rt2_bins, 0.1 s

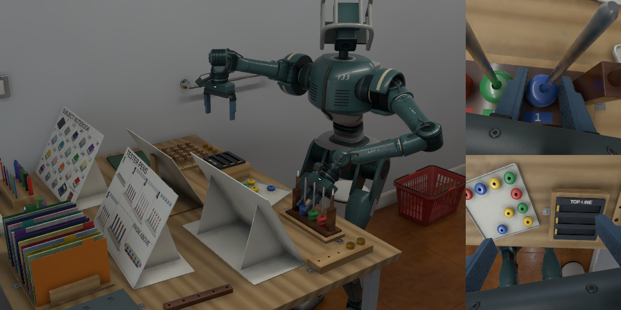R 544 -202 306, -1 0 -100, 0 -100 0, 110. L 550 188 53, 66 -27 -70, -37 -93 1, 35. Base. Camera 2067 1184 994, -70 -61 -38, -65 76 -1

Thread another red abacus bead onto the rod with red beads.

0 128 128 128 128 128 128 0 120 131 132 128 128 128 174 128 128 128
